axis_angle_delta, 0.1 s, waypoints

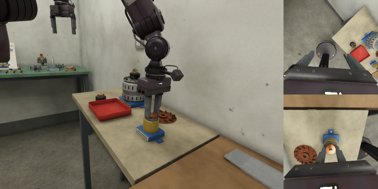R 176 -634 85, 0 0 -100, -82 57 0, 32. L 437 -80 352, 0 0 -100, 0 -100 0, 110. Base. Camera -276 -701 291, 93 22 -30, 25 -97 6

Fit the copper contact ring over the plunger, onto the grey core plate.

right position: 0.0 0.0 0.0; rotation: -0.02 0.39 -0.92 0.5; gripper: 7.2
left position: 0.0 0.0 0.0; rotation: -0.73 -0.68 0.01 0.1
base: 0.0 0.0 0.0
